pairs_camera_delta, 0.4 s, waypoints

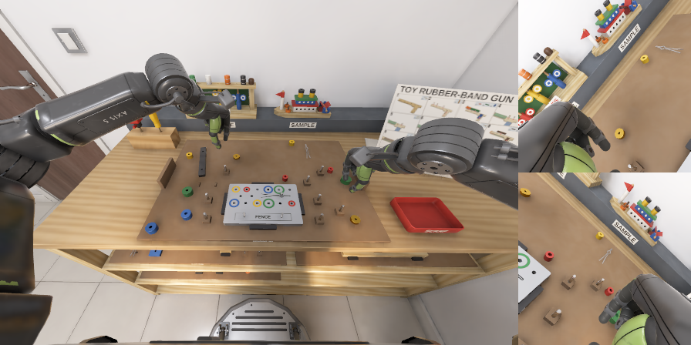R 240 24 460, 1 69 72, -9 -72 69, 14, tips 15 25 125, 15 65 126, 6 43 75, -10 40 66, -22 39 60. L -110 -96 516, -1 69 72, -36 67 -65, 14, tips 15 -25 125, 15 -65 125, 6 -43 74, -10 -40 66, -21 -39 60. Base. Head 0 46. Camera 493, 0 -69 -72

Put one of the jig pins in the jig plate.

R: position x=-16 y=+14 z=+8 rotation rx=+0.1 ry=-0.3 rz=-0.1 grip=-12 thumb thumb_x=+0 thumb_y=+11 thumb_z=-2 index index_x=+1 index_y=-10 index_z=-3 middle middle_x=+0 middle_y=+0 middle_z=-1 ring ring_x=+0 ring_y=+0 ring_z=-1 little little_x=+1 little_y=+0 little_z=-1 | L: position x=+0 y=+1 z=+1 rotation rx=-0.2 ry=+0.0 rz=+0.1 grip=-13 thumb thumb_x=+0 thumb_y=-13 thumb_z=-2 index index_x=+1 index_y=+11 index_z=-2 middle middle_x=+0 middle_y=+0 middle_z=-1 ring ring_x=+0 ring_y=+0 ring_z=-1 little little_x=+0 little_y=+0 little_z=-1 | base forward=+0 left=+0 turn_left=+0.0
